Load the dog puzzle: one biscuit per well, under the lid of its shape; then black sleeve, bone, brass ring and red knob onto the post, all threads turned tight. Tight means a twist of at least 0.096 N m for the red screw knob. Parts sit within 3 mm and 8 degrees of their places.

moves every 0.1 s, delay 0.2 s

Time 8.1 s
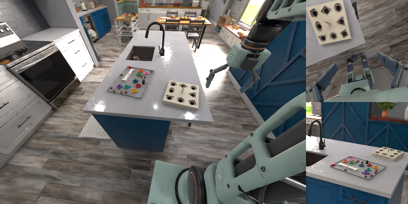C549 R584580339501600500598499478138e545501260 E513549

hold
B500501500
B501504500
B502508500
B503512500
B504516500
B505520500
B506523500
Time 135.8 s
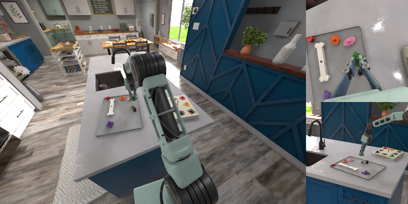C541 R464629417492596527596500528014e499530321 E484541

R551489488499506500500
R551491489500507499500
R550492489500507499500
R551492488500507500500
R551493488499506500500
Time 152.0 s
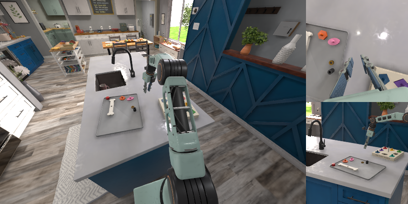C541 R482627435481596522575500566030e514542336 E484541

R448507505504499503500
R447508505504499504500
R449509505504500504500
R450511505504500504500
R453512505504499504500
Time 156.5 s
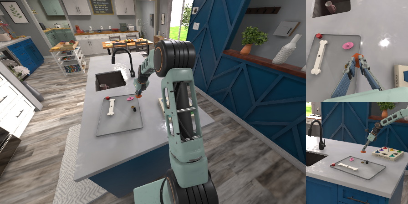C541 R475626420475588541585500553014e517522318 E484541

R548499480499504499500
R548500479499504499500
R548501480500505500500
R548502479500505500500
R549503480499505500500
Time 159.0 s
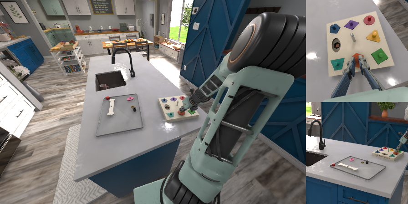C541 R557639386488589545596499527014e550512295 E484541

R500506500
R500503500
hold
hold
R500502499500500500511
hold
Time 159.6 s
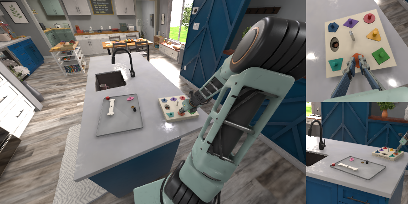C541 R557641386488588545596499527014e553514297 E484541

R500501500
hold
R500495501
R500487501
R495479503
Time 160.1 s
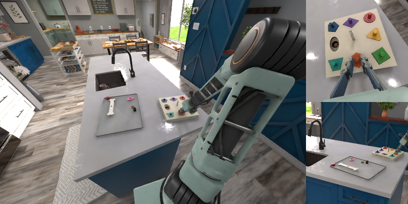C541 R557642385488588545596499527025e553514297 E484541

R486475506499500500500
R474474512498501500506
R463478518498502499500
R455484522
R453490523499502500500
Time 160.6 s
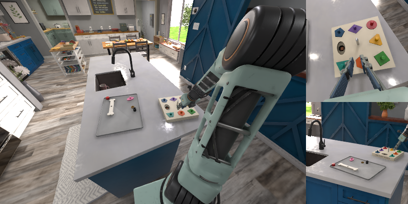C541 R549630389489589544597500526031e540510294 E484541

R452493524498502500500
R452496524498502500500
R451498523499502500500
R451500523499502500500
R451501524499502500500
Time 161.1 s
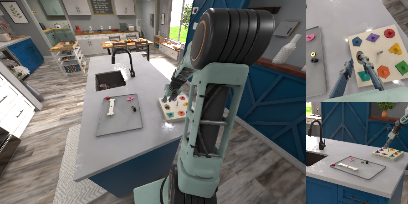C541 R526625401491590542597499523031e530511300 E484541

R452503524499502500500
R451504524499502500500
R451504523
R451505523499501500500
R452506524499502500500
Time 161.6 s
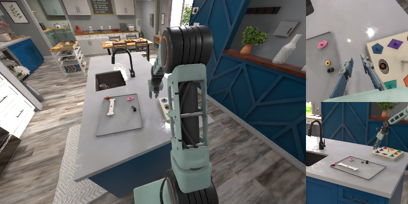C541 R496627415493592539598499519031e513519313 E484541

R452508524499502500500
R451509523499502500500
R452510523
R454511523500501500500
R457511521499501500500
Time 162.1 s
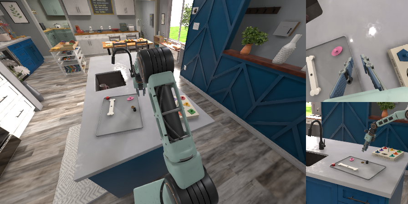C541 R470631427495593536599499515031e497535325 E484541

R463511518499502501500
R470512515
R476512512500501500500
R483510509
R491509505
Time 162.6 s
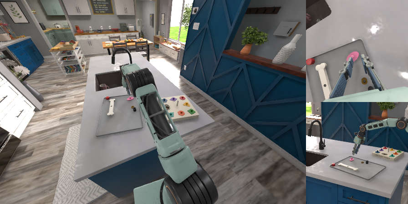C541 R450637437496594534599500512031e487555334 E484541

R496506502
hold
hold
R500500500
hold
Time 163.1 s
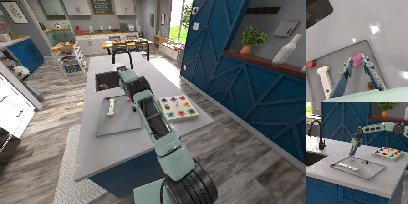C541 R446641439497594534599499512031e485560336 E484541

R500504500
R500510500
R500514500
R500513500
R500510500
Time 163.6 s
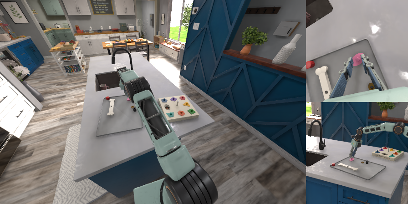C541 R446644439496594535599499512031e485561336 E484541

R500506500
R500504501
hold
R500500500
R500499500500500500469
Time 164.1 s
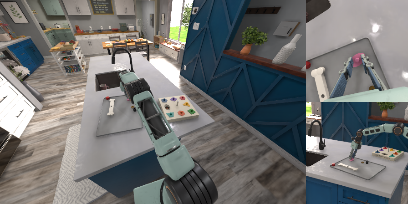C541 R446648439496594535599499512031e485562337 E484541

hold
hold
hold
hold
hold
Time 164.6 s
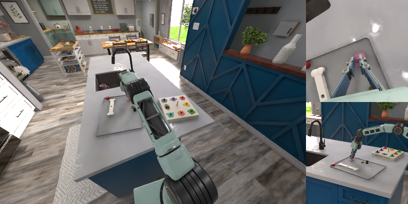C541 R446647439496594534599499512015e485562337 E484541

hold
hold
R501492499
R504483498500498500500
R513475495500493500500
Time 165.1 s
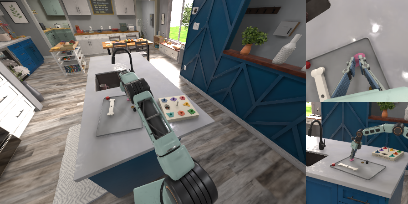C541 R446646438496594535599499512014e485561336 E484541

R524475490499488500500
R536476485499485501500
R544480481499483501500
R548485479499482500500
R550489479499482499500
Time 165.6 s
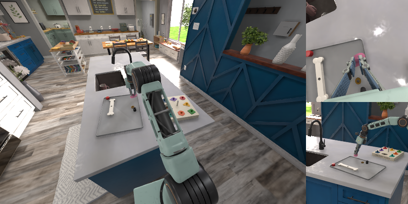C541 R461634433488594533594500534014e499541331 E484541

R551492479499481499500
R551493478499481500500
R551495478499481500500
R550497479499482500500
R550500480500481500500
